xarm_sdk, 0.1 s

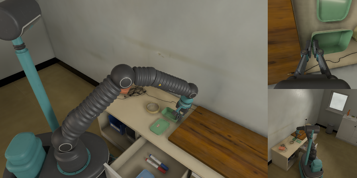R 663 201 431, -13 13 -98, -70 69 18, 5. Camera 399 -596 1282, 0 79 -61, 100 -4 -4
arm.set_servo_cartesian([662.7, 200.6, 431.0, 169.7, 0.0, -134.8])
arm.set_gripper_position(46)

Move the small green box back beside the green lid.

arm.set_servo_cartesian([662.5, 201.0, 430.8, 169.8, 0.0, -134.8])
arm.set_gripper_position(143)
